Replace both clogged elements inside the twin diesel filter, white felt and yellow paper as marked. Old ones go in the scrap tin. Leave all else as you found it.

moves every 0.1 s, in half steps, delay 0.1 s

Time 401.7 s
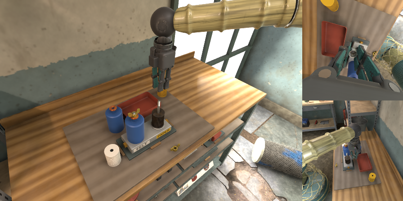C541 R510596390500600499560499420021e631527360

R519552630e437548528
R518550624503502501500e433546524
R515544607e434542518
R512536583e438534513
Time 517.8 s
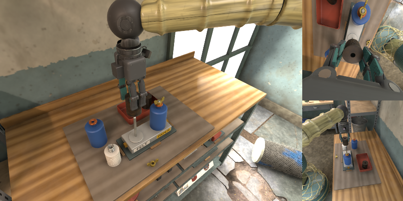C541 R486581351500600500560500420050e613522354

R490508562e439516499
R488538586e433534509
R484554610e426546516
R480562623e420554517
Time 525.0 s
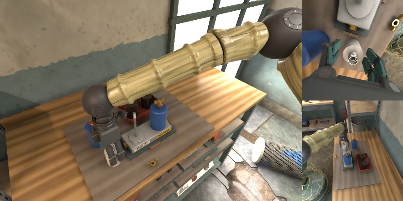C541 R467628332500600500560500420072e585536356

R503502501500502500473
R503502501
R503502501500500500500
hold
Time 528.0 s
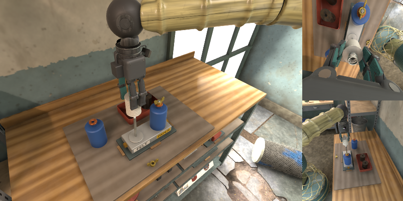C541 R486583351500600500559500419050e612523355

R503510501
R503510501
R503508501e451508496
R503506501e453506495
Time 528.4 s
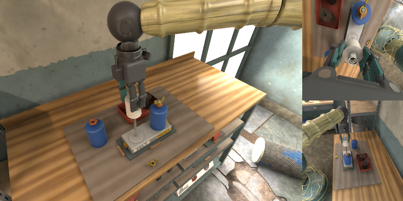C541 R486585351500600500559500419050e612523355

hold
hold
hold
hold
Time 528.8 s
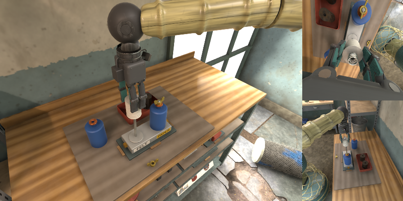C541 R486586351500600500559500419050e612524356

R503516501
R503534501
R503556501
R503570501e449526507
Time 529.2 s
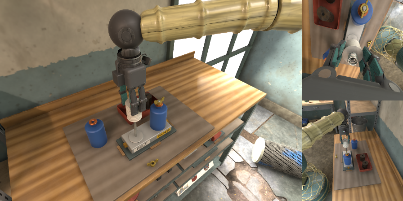C541 R486591351500600500559500419050e612525357

R503580501
R502582499
R502576499e446528507
R503566498
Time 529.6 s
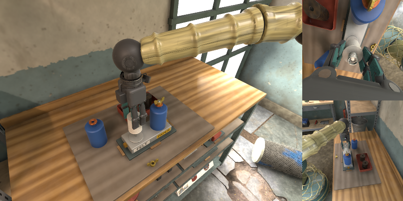C541 R486608351500600500559500419050e610531360

R503548498
R502526499
R502512499
R502508499500500500519
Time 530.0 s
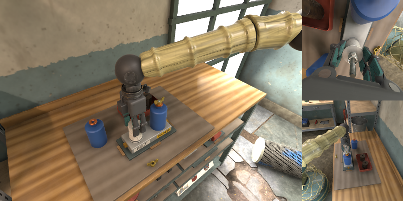C541 R486616351500600500559500419050e609534362

hold
hold
R504500502
hold
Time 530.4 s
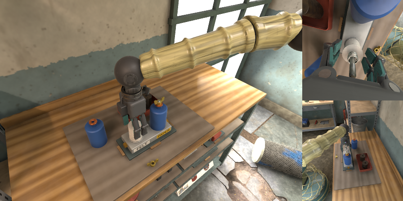C541 R486617351500600500559500419069e608535362

hold
hold
R503478501
R503452501e465486484
R503430501
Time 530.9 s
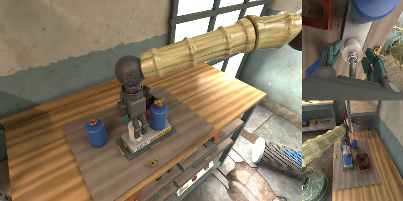C541 R486616351500600500559500419069e609534362

R499424503
R489424502e450476471
R473434502500500500521
R449458505
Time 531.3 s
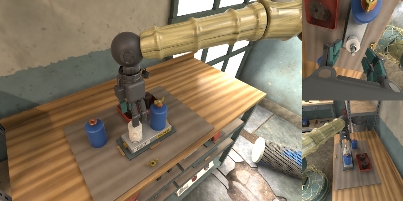C541 R485599351500600500559500419069e610529359

R426482504
R398510505e352526469
R382532505e336544467
R391548504e346550464
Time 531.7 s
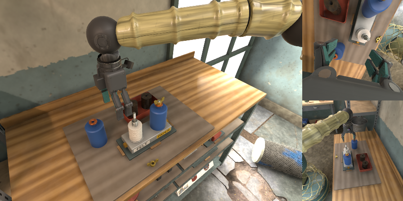C541 R469594352500600500559500419090e595529355

R413554503
R443552501
R466544502
R485530502
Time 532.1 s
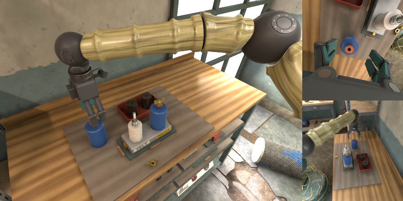C541 R449604353501600500559499419090e575538352

R498514501
R503506501
hold
hold
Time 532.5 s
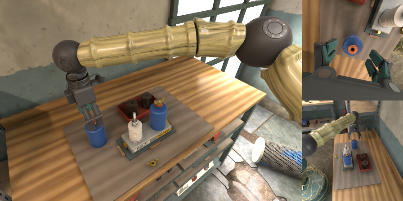C541 R447608353500600500559500419090e572540351

hold
R504528502e456528489
R504558502e455538494
R504572502e453542495
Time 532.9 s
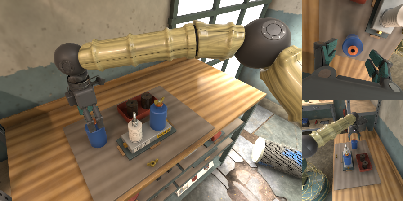C541 R447612353500600500559500419090e572541352

R503564501
R503542501
R503520501
hold
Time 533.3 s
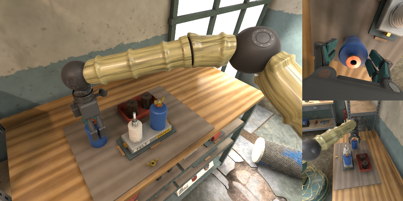C541 R447623353500600500559500419090e571546354

hold
R503502501500500500471
hold
hold
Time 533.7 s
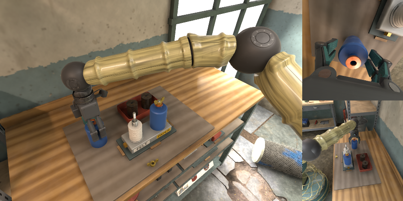C541 R447623353500600500559500419081e571546355

R503502501
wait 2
R503488501
R503468501
R503430501e465486469
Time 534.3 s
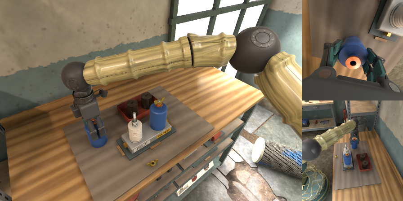C541 R447623353500600500559500419067e571546354

R505398501e467474464
R515374502e477460460
R531368500e486454462
R556370500e508450470
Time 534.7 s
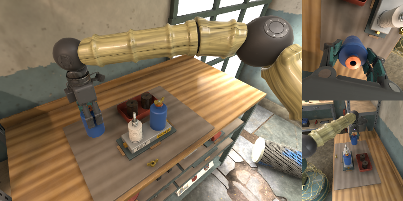C541 R448603353500600500559500419067e574538351

R578382498
R606406498498500501500
R623434496e571460498
R617462498e559476502
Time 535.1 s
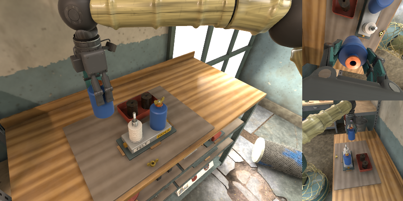C541 R463577352499600501559501419067e591525350

R594486498e537486499
R562502498e507492496
R539510500e484498496
R521516499
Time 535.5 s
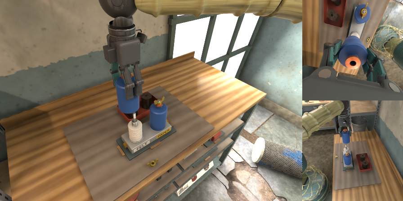C541 R484572351499600500559501419067e611521353

R510516501
R503512501
R503506501
R503504501
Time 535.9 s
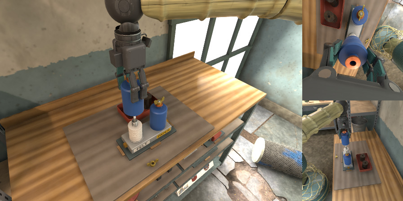C541 R486575351500600500559500419067e613521354

hold
hold
hold
R502522499
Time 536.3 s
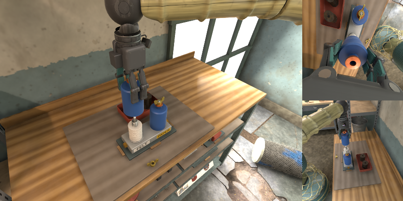C541 R486576351500600500559500419067e613521354

R502548499
R503568501e447522506
R503574501e448526510
R503576501e447526508
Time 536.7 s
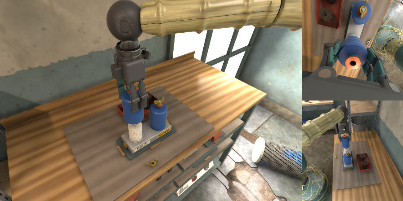C541 R486587351500600500559500419067e612524356

R504572500500500500500e446522504
R504562500e447520501
R503550501e449516500
R503532501
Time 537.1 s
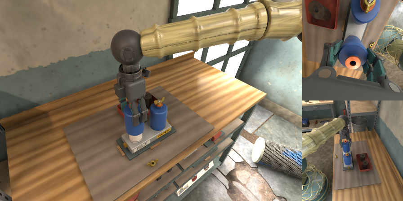C541 R486601351500600500559500419067e611530360

R504516500
R504508500
R503508501
hold
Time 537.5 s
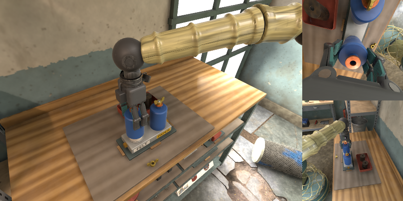C541 R486605351500600500559500419067e611531361

R503504501
hold
hold
hold
R503508501
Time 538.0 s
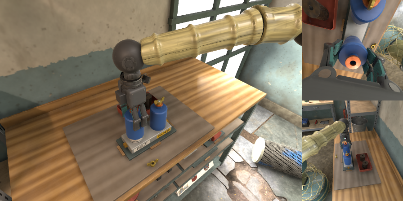C541 R486606351500600500559500419067e610531361

R503518501
R503524501
R503524501
R503522501e451512496
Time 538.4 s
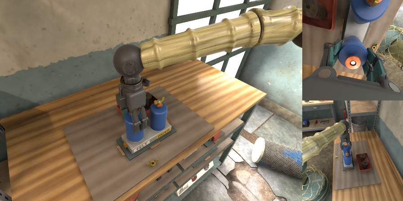C541 R486610351500600500559500419067e610532361

R503518501
R503514501
R503508498500500500520
R502506499
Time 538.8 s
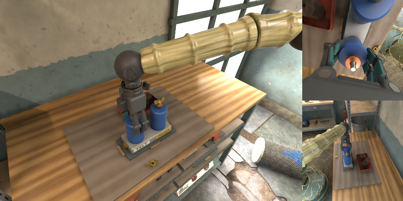C541 R486613351500600500559500419067e609534362

hold
hold
hold
hold
hold
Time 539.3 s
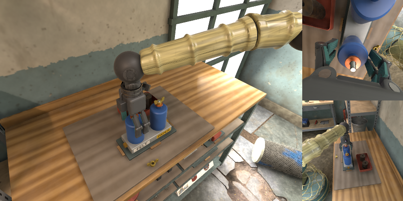C541 R486614351500600500559500419087e609534362

R503472501
R503440501e463478478
R503410501e466470474
R504400500e465464469
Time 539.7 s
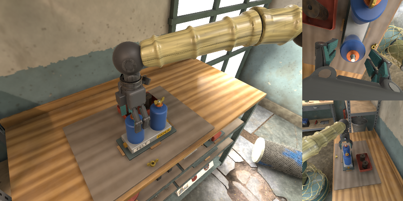C541 R486605351500600500559500419087e610532361

R510420489500502500500e467464468
R521450473500504500460e472470472
R540486453500506500460e484474477
R554512435500508500460e494474478
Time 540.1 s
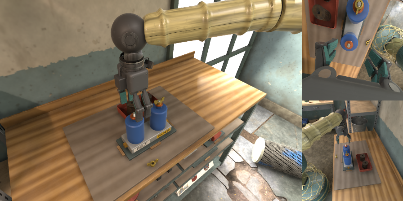C541 R489590347500600500557500418083e614525357

R560536425499510498470e494480482
R558556426499510498500e486486488
R544578446497508499500e470498497
R531594465497506499500e454510504
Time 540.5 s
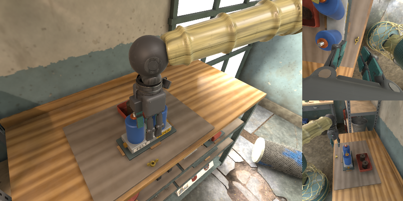C541 R500599331500600501552501414045e622521355

R516608484e436524510
R507612496e428532512
R503600501500500500500e428530512
R503580501e431526509
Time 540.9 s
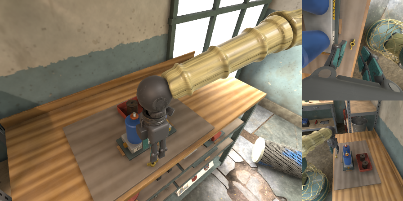C541 R503622328500600500550500413045e620526358

R504548500
R502520499
R503504501
hold
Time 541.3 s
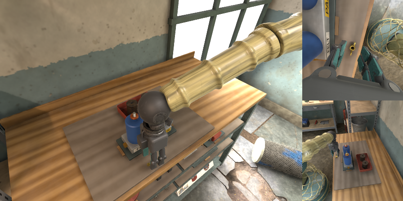C541 R503630328500600500550500413045e616530361

hold
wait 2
R500516500500502500500
R500532500500504500500
R502538499
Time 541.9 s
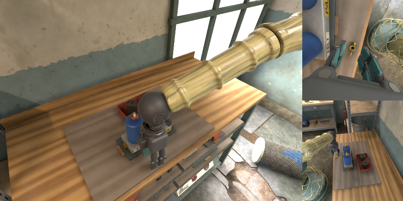C541 R503631328500600500550500413045e616530361

R502534499e446514499
R503524501
R504516502
hold
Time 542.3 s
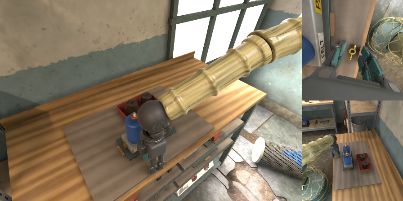C541 R502638328500600500549500413045e613533362

hold
R503502501500500500465
hold
hold
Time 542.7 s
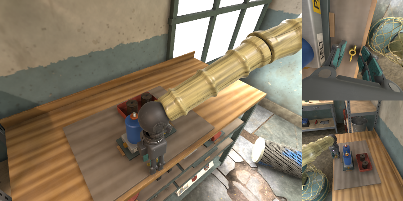C541 R503639328500600500549500413041e613533362

hold
R501502502
hold
R503502501501500502494
R503502501
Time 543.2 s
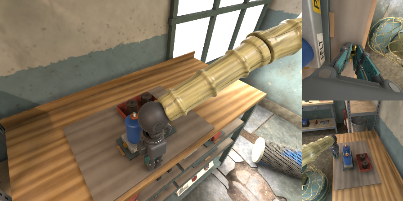C541 R502639328500600500549500413015e613533362

hold
hold
hold
R503488501
R503470501
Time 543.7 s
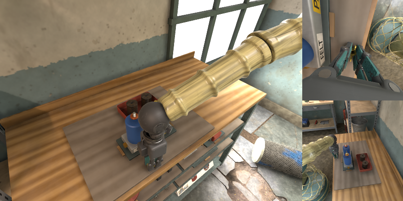C541 R503639328500600500549500413015e613533362

R501446502e474480483
R501428502e479476480
R501410502e483468475
R501398502e481464472
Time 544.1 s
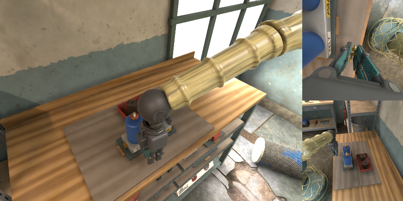C541 R503626328499600500549501413015e617529360

R494392513499494498500e476468475
R482392529499484498500e464480479
R466402553500470500500e447496489
R451416571498458501500e429510498
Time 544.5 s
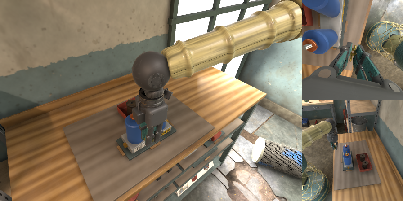C541 R500602332500600500556500417015e622524357

R445446579500454500500e415524506
R445474577501454502500e409532507
R461498560501464502500e417528505
R476510538501476502500e428520501
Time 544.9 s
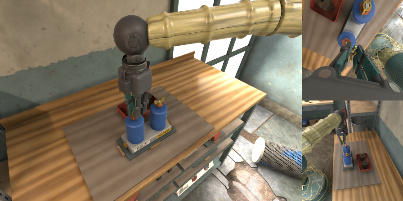C541 R488591348500600499579499439015e615529360

R488512519e440510496
R497510507
hold
R503504501
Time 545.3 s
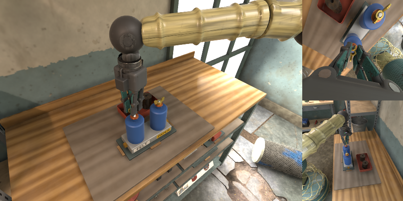C541 R486593351500600500584500445015e612532361

hold
hold
hold
R505504501500498500500
R505506504
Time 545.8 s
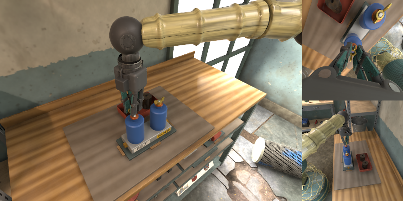C541 R486593351500600500584500445015e612532361

R505508504
R504508502
R503510501
R503512501
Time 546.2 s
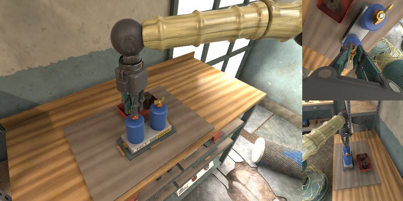C541 R486594352500600500584500446015e612533362

R503512501
R503508501
R503506501
R503506501
